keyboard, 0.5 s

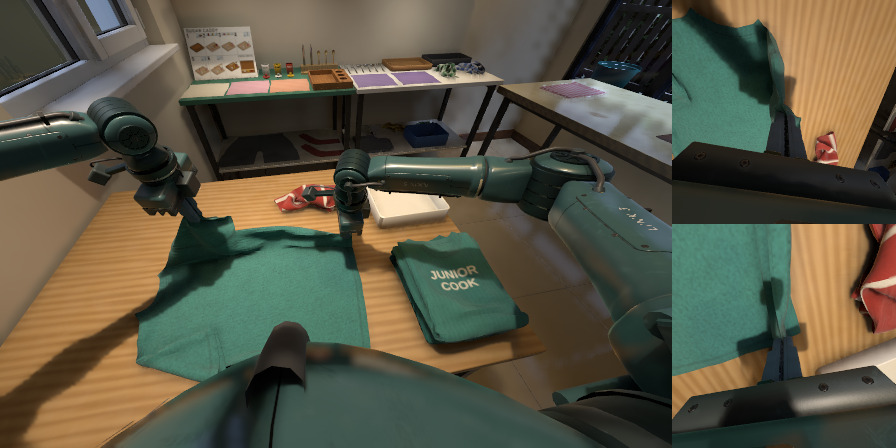R 24 451 404, -3 98 18, -10 -18 98, 2. L -299 351 365, -3 98 18, 3 -18 98, 3. Base. Head -10 46. Camera 1311, 0 72 69, 100 0 0

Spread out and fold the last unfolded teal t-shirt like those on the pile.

R> d3 f8 s26 i12 j2 x2 L> d8 f27 s72 i2 e8 j1 x1
